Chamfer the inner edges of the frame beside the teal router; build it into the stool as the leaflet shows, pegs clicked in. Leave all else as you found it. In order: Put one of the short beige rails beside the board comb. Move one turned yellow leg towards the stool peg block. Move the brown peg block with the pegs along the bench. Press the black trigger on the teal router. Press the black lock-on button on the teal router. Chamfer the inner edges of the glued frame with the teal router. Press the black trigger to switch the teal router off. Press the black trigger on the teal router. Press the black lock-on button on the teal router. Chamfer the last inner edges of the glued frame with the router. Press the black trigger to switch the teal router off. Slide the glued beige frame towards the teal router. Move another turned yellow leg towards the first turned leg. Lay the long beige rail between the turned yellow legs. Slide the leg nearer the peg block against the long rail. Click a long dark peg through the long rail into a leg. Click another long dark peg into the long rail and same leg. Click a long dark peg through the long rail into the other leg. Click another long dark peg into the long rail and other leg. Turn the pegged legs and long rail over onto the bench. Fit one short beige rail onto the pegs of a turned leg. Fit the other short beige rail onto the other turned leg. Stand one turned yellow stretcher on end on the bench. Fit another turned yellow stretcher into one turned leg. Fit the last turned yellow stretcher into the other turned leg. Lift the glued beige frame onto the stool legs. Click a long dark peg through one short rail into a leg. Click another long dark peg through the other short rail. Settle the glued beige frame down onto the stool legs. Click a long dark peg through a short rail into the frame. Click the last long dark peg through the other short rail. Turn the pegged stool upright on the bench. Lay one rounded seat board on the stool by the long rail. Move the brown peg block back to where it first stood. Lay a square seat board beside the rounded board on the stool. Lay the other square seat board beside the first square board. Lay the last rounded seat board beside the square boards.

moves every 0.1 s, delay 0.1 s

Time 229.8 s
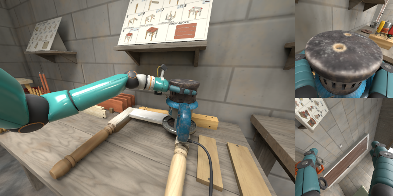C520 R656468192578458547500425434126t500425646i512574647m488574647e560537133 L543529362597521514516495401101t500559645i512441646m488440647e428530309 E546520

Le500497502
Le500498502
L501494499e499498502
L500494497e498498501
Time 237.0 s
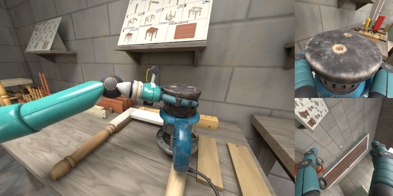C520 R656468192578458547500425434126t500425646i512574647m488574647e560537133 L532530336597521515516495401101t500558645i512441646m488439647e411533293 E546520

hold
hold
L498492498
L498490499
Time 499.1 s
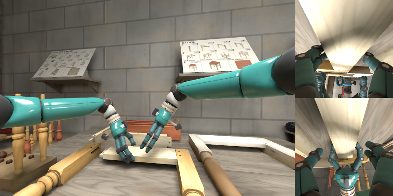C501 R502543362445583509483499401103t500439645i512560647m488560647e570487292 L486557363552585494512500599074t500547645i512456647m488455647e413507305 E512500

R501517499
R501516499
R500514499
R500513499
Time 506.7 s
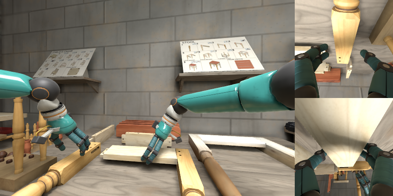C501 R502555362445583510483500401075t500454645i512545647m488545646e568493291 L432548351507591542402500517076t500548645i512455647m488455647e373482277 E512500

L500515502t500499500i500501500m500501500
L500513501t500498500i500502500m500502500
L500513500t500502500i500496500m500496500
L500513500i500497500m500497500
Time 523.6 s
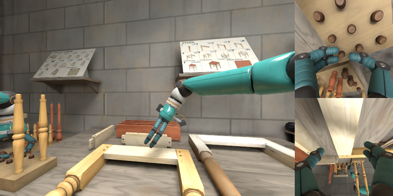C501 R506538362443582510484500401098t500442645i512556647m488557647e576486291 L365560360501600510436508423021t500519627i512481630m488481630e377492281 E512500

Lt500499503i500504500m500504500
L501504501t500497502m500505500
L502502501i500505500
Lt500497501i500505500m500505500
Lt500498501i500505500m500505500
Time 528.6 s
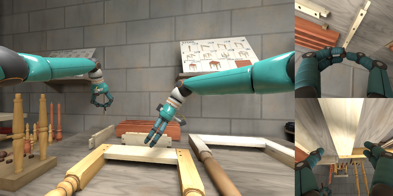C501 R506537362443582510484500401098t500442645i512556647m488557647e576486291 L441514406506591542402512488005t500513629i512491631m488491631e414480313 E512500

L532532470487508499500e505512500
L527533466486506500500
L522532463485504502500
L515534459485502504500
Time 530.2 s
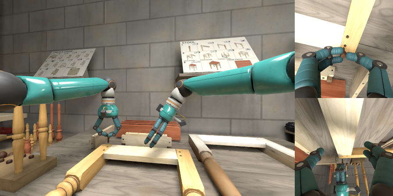C501 R506538361443582510484500401098t500442645i512556647m488557647e576486291 L457544372500600500400500495005t500513629i512491631m488491631e416495311 E512500

hold
hold
L497504499501500499500
L495508498502500498500
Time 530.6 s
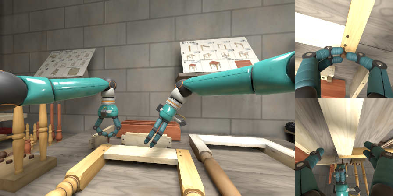C501 R506538361443582510484500401098t500442645i512556647m488557647e576486291 L457544372500600500400500495005t500513629i512491631m488491631e416495311 E512500

L496508499501500498500
L498505500
L499503500
L500501500
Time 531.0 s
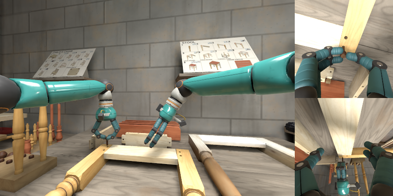C501 R506538361443582510484500401098t500442645i512556647m488557647e576486291 L456547372502600501400502495005t500513629i512491631m488491631e413497309 E512500

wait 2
Lt500496498i500503499
L500501500m500504498
L500502500
L501502500
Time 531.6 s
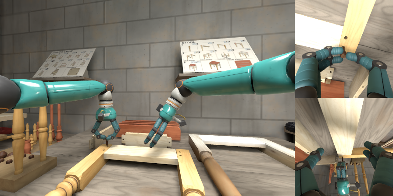C501 R506538361443582510484500401098t500442645i512556647m488557647e576486291 L456547372502600502400502495005t500513629i512491631m488491631e413497309 E512500

L501503500
L500503500
L500504500
L501504500
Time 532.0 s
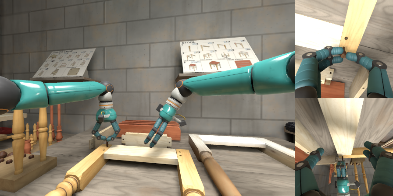C501 R506538361443582510484500401098t500442645i512556647m488557647e576486291 L456548372502600501400502495005t500513629i512491631m488491631e414498309 E512500

L501504500
L501504500
L501504499
hold
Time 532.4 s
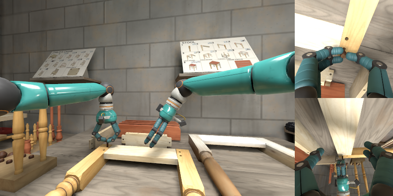C501 R506538361443582510484500401098t500442645i512556647m488557647e576486291 L456550372502600502400502495005t500513629i512491631m488491631e414499309 E512500

L501501500
hold
L500500500
hold
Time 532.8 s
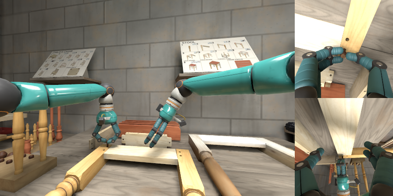C501 R506538361443582510484500401098t500442645i512556647m488557647e576486291 L456551372502600502400502495005t500513629i512491631m488491631e414499309 E512500

hold
L500502500
L500505500
L500506500
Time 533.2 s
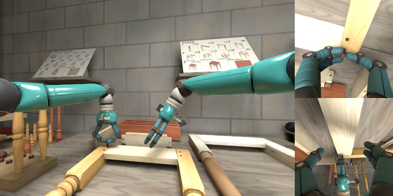C501 R506538361443582510484500401098t500442645i512556647m488557647e576486291 L456551372502600502400502495005t500513629i512491631m488491631e414499309 E512500

L500506500
L500506499
hold
hold
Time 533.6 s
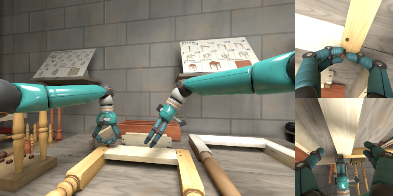C501 R506538362443582510484500401098t500442645i512556647m488557647e576486291 L456552372502600502400502495004t500513628i512491631m488492630e414500309 E512500

hold
Lt500498500m500502500
L500503500t500499500i500501500m500501500
Lt500502500i500498500m500498500
Lt500503500i500497500m500497500
Lt500504500i500495500m500496500
hold
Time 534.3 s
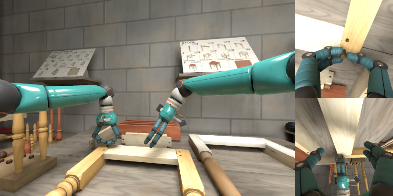C501 R506538361443582510484500401098t500442645i512556647m488557647e576486291 L456552372502600502400502495007t500514628i512490631m488490630e414500309 E512500

Lm500498500
Lt500499501i500497500m500497500
Lt500499501m500497500
hold
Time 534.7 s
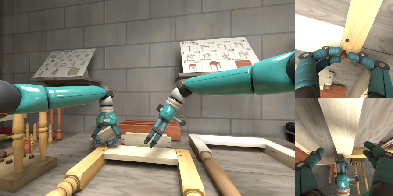C501 R506538361443582510484500401098t500442645i512556647m488557647e576486291 L456553372502600501400502495013t500517628i512486631m488486630e414500309 E512500

L500499500t500500501
hold
L500496500
L499493500499500501500
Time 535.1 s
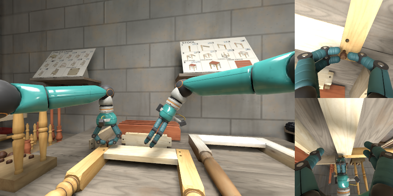C501 R506538362443582510484500401098t500442645i512556647m488557647e576486291 L456552372502600501400502495015t500516630i512484631m488485630e414500309 E512500

L498491501499500502500
L498492500499500502500
L498494500
hold
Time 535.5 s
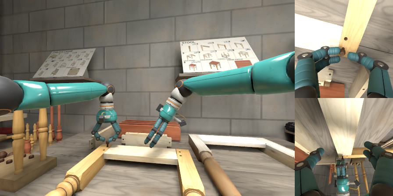C501 R506538361443582510484500401098t500442645i512556647m488557647e576486291 L456549372500600500400500495015t500516630i512484631m488485630e415498310 E512500

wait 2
L501500500t500495500i500505500m500505500
hold
Lt500495500i500505500
Lt500496500i500505500m500505500
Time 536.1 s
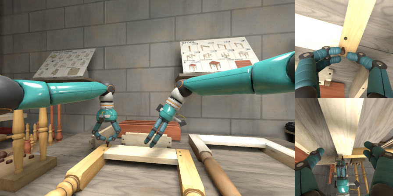C501 R506538361443582510484500401098t500442645i512556647m488557647e576486291 L456548372500600500400500495008t500513630i512487631m488488630e415497310 E512500

Lt500497500i500505500m500505500
Lt500496500i500505500m500505500
Lt500496500i500505500m500504500
Lt500499499i500502499m500501500
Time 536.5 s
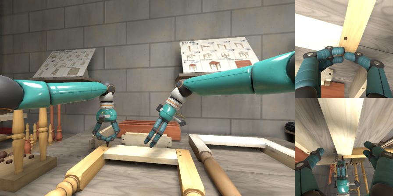C501 R506538361443582510484500401098t500442645i512556647m488557647e576486291 L456548372500600500400500495000t500509630i512493631m488493630e415498310 E512500

Lt500494495i500506496m500506497
L501500500t500488491i500511493m500511494
L501501500t500484488i500514491m500514491
L501502500t500489493i500509495m500509495
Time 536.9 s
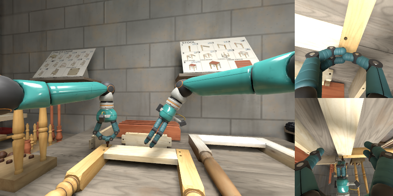C501 R506538361443582510484500401098t500442645i512556647m488557647e576486291 L456548372500600500400500495000t500504627i512498629m488497629e415498310 E512500

L500504500t500495498i500504498m500504498
L499507500t500500501i500500501m500501500
L499509500t500503501i500498501m500498501
L499512500t500501501i500499500m500499500
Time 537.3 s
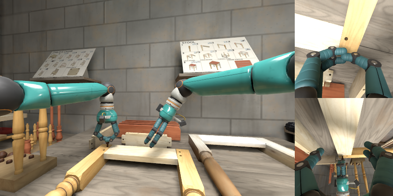C501 R506538362443582510484500401098t500442645i512556647m488557647e576486291 L456550372500600500400500495000t500503627i512498629m488498629e415498310 E512500

L499512500t500498499i500502499m500502499
L499512499t500492495i500507495m500507495
L500511499t500487491i500512493m500512492
Lt500487492m500511493
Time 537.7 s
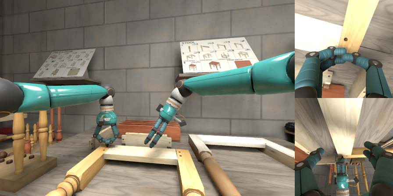C501 R506538362443582510484501401098t500442645i512556647m488557647e576486292 L455552372500600501400500495000t500504625i512497628m488498628e415499310 E512500

L500509499t500489494
hold
Lt500489495
L500509499t500489494
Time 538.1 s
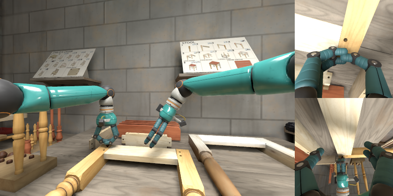C501 R506538361443582510484500401098t500442645i512556647m488557647e576486291 L455553372500600501400500495000t500502624i512500627m488499627e415500309 E512500

L500512499
L501514499m500510494
L501515499
L501514499
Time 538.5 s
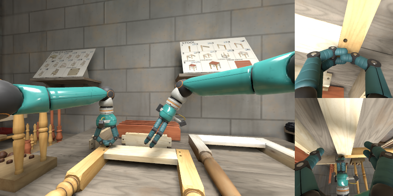C501 R506538362443582510484500401098t500442645i512556647m488557647e576486291 L455554372500600501400500495000t500501624i512499627m488499627e415500309 E512500

hold
hold
L501501499m500510495
L502488499t500496499i500503498m500503498
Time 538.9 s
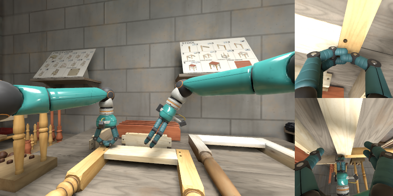C501 R506538362443582510484501401098t500442645i512556647m488557647e576486292 L455555372500600501400500495000t500501624i512500627m488500627e415500309 E512500

L503477500t500509503i500491501m500491501
L502472500t500518504i500487502m500487501e498484504
L500482500t500518504i500486502m500486502
Li500487502m500487502
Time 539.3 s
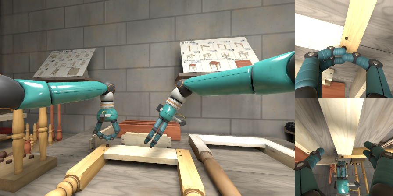C501 R506538362443582510484500401098t500442645i512556647m488557647e576486291 L456546372500600501400500495000t500508627i512493628m488493628e415496310 E512500

L500500500
hold
hold
L499493512503499501500
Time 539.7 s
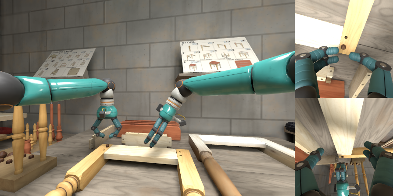C501 R506538362443582510484500401098t500442645i512556647m488557647e576486291 L456545372500600500400500495022t500520629i512481630m488481630e415495310 E512500

L497484525506498502500
L494474534509496502500
L490467538511494502500
L485462536511491500500
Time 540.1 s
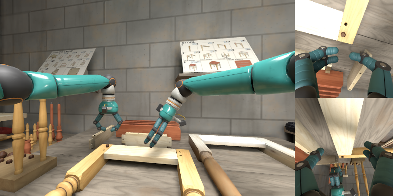C501 R506538361444582510484500401098t500442645i512556647m488557647e576486291 L455538381498600508400498491023t500521630i512480630m488480630e418491313 E512500

L481460532510488497500
L475461521507484491500
L471464509504481486500
L470468496500480482500
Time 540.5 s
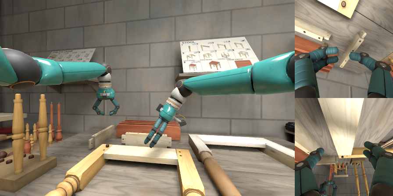C501 R506538361443582510484500401098t500442645i512556647m488557647e576486291 L446521395501598521404506473023t500521630i512480630m488480630e420481315 E512500

L472474485497481480500
L472475475494482479500
L474473468493484480500
L475471465493486482500
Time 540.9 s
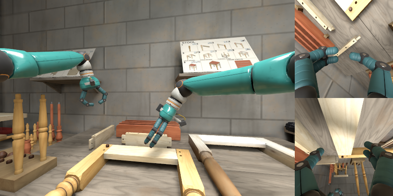C501 R506538361443582510484500401098t500442645i512556647m488557647e576486291 L434508389523595521422531446023t500521630i512480630m488480630e406480309 E512500

L474470467493487485500e465494474
L468473484499484492500e472490478
L460475502505480498500
L454477510508477501500
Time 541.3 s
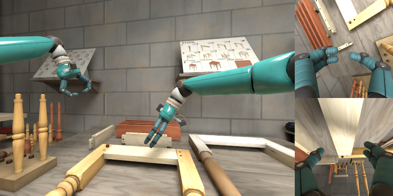C501 R506538362443582510484500401098t500442645i512556647m488557647e576486291 L422494377537590524445542428023t500521630i512480630m488480630e390478299 E512500

L451478510508476502500
L449481507507475502500
L448485504506473501500
L449494500504472501500
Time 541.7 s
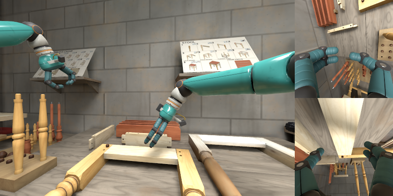C501 R506538362443582510484500401098t500442645i512556647m488557647e576486291 L400485382523586545473550418023t500521630i512480630m488480630e383472291 E512500

L451503496502472500500
L456517491499472499500
L463531487496473498500
L472542483493476498500
